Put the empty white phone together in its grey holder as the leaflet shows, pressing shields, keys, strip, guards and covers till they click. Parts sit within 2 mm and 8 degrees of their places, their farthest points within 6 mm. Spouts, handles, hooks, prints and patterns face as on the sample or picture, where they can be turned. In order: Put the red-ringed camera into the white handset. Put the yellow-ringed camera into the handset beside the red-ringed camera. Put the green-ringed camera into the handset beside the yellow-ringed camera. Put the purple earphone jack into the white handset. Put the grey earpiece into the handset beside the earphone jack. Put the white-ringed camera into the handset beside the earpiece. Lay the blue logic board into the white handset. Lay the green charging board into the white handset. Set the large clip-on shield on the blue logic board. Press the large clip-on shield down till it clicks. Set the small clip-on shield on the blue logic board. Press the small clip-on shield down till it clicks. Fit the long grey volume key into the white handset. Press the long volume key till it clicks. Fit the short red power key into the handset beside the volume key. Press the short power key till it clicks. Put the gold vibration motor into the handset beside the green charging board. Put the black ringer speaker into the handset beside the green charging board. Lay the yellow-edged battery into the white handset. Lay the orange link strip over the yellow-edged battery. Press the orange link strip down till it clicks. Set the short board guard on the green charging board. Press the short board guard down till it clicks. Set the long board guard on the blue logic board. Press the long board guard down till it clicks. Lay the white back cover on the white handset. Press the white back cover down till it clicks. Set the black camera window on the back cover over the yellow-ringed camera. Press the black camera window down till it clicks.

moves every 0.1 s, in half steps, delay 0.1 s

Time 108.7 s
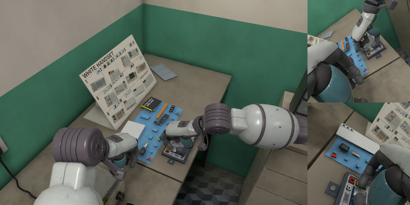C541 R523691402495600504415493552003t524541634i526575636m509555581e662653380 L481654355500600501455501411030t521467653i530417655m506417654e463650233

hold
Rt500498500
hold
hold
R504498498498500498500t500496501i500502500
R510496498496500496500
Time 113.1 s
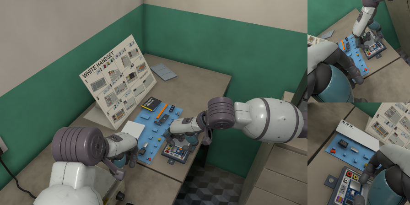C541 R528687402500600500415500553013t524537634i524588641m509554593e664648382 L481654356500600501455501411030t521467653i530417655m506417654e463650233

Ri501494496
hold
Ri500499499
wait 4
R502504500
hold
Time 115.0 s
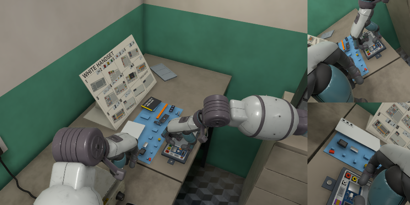C541 R526688403503600499415504553011t524536633i526581635m509554593e661647384 L481654355500600500455500411030t521467653i530417655m506417654e463650233

R500512500498500498500
R500510500
R500508500
hold
R500502500
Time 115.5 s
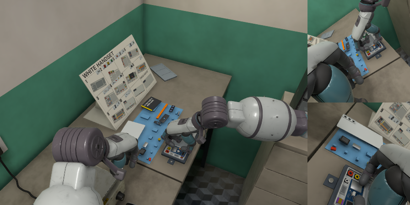C541 R526691403505600498415505553011t524536633i526580635m509554593e660648384 L481654355500600501455501411030t521467653i530417655m506417654e463650233

R500502498
R502502498
R504502496
R504502496
R504502496i499501501
R504502496
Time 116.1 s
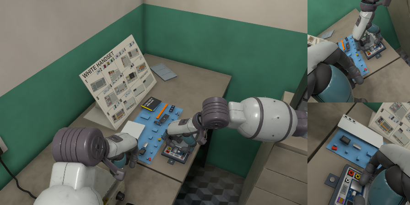C541 R527691402505600498415505553011t524536633i526581635m509554593e661648384 L481654355500600501455501411030t521467653i530417655m506417654e463650233

R504502496
R504504496
R504504496i500499500
R504504494
R502504496
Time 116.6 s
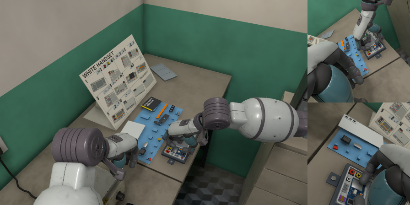C541 R527691401504600498415505553012t524535633i526582635m509554593e662648383 L481654355500600501455501411030t521467653i530417655m506417654e463650233

hold
Ri500499501
hold
R500502498i500499501
R500494498
R500486500
R498478502502500502500
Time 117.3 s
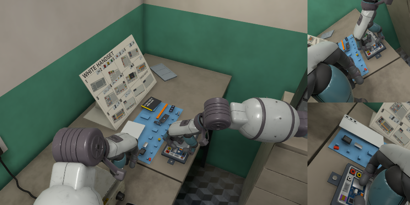C541 R528690401505600497415505553011t524535633i526580636m509554593e662647383 L481654355500600500455501411030t521467653i530417655m506417654e463650233

R494476504502500504500i500500499
R490484508504500506500
R484490514504500506500
R486498514502500504500
R488500510
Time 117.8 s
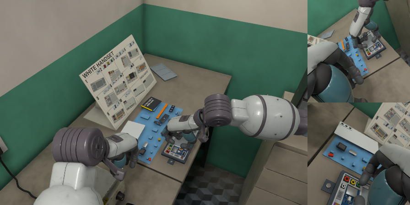C541 R525686403501600500415500553011t524536633i526580635m509554593e661647384 L481654355500600501455501411030t521467653i530417655m506417654e463650233

hold
hold
hold
hold
hold
hold
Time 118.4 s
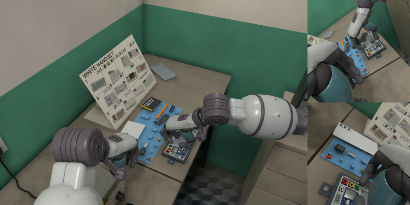C541 R524686404500600500415500553011t524536633i526580635m509554593e660647384 L481654355500600501455501411030t521467653i530417655m506417654e463650233

R500498500
hold
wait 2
R504498498
R508496494
R516500486
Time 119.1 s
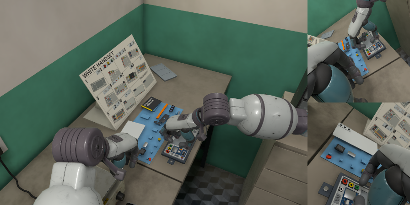C541 R524685404500600500415500553011t524536633i526580635m509554593e661647384 L481654355500600500455501411030t521467653i530417655m506417654e463650233

R519506481
R516518486
R510526492
R504526498500500500500
R500518500
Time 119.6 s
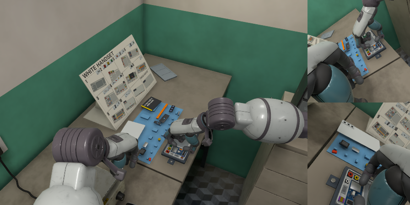C541 R528688400500600500415500553011t524536633i526580635m509554593e665648382 L481654355500600501455501411030t521467653i530417655m506417654e463650233

R500514500
R500514500
R500518500
R500524500i500501501
R502528500500500500500
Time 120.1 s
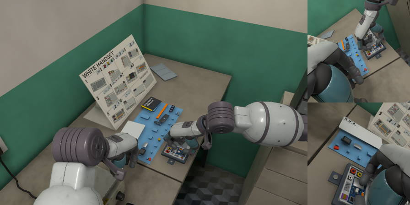C541 R528691401500600500415500553010t524536632i526580634m509554593e665650380 L481654355500600501455501411030t521467653i530417655m506417654e463650233

R502534500t501499502
R502536500
R502538500t501498503i499502503
hold
Rt501497504i499502504
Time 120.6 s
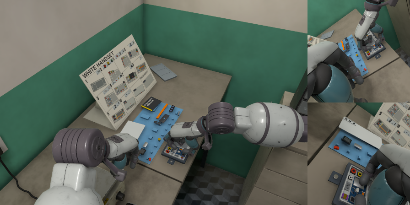C541 R528692401499600501415499553010t524537631i526580633m509554593e665650380 L481654355500600501455501411030t521467653i530417655m506417654e463650233

Rt501497505
hold
R500536500t501496505
R502528500t501496505i499502504
R502518500t501496505i499503504
R502510498
